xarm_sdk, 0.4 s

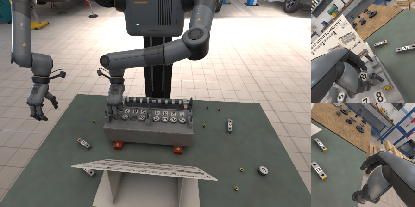R 473 -458 185, 1 1 -100, 99 -17 1, 61, tips 16 8 124, 27 85 125, 6 85 125, -13 40 66. L 424 -159 162, 0 1 -100, -100 -6 0, 28, tips 17 -25 124, 26 -69 125, 6 -70 124, -14 -43 56. Base. Camera 917 85 704, -72 -8 -69, -9 100 -2
right.set_servo_cartesian([473.3, -458.3, 185.0, 179.7, -0.4, 80.2])
right.set_gripper_position(536)
right.move_thumb(16.2, 7.9, 123.6)
right.move_index(27.0, 84.9, 124.7)
right.move_middle(5.6, 85.0, 124.6)
right.move_ring(-13.1, 40.3, 66.3)
left.set_servo_cartesian([424.3, -158.6, 161.7, -179.9, 0.5, -86.7])
left.set_gripper_position(246)
left.move_thumb(16.7, -24.9, 123.6)
left.move_index(25.5, -68.9, 124.6)
left.move_middle(5.6, -69.6, 124.3)
left.move_ring(-13.6, -42.7, 56.2)
base.move(0.0, 0.0, 0.0)

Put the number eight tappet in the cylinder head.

right.set_servo_cartesian([473.2, -457.9, 185.2, 179.7, -0.4, 80.2])
right.move_thumb(16.3, 7.9, 123.6)
right.move_index(26.9, 85.1, 124.7)
right.move_middle(5.6, 85.2, 124.6)
right.move_ring(-13.3, 40.2, 65.7)
left.set_servo_cartesian([424.2, -158.3, 160.2, -179.8, 0.2, -86.8])
left.set_gripper_position(117)
left.move_thumb(17.8, -33.3, 121.7)
left.move_index(25.5, -65.8, 123.5)
left.move_middle(5.6, -64.6, 123.3)
left.move_ring(-13.4, -42.6, 56.3)
base.move(0.1, 0.0, 0.0)
